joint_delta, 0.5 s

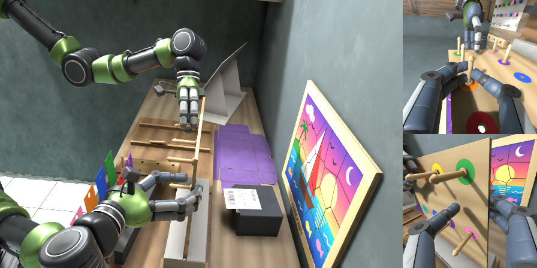R joints 41 20 88 95 -105 18, 633 -392 228, 91 42 0, 42 -91 0, 34, tips 0 -25 145, 12 27 148, -12 27 147. L joints -25 49 67 33 -99 -60, 646 -245 282, -7 -96 -26, 5 25 -97, 2, tips 0 9 144, 12 -9 146, -12 -9 146. Torso joints 586. Base. Camera 565 -845 614, 16 85 -50, 99 -13 9

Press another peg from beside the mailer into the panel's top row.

R506488518502498506487t500500500i500488497m500489498 L501509485498508498498t500479488i500520490m500519491 B500500500
